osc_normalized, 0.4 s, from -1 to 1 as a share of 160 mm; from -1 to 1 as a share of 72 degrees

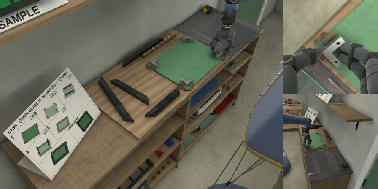R 495 -597 58, -2 0 -100, 82 57 -1, 36, tips 0 -29 176, 15 29 177, -15 29 178. Base. Camera 163 823 1124, 37 -58 -73, -84 -54 0

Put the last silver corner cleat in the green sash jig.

[-0.001, 0.005, -0.038, 0.000, 0.000, 0.000, 0.72, 0.000, 0.000, 0.000, 0.000, 0.000, 0.000, 0.000, 0.000, 0.000, 0.000, 0.000, 0.000]
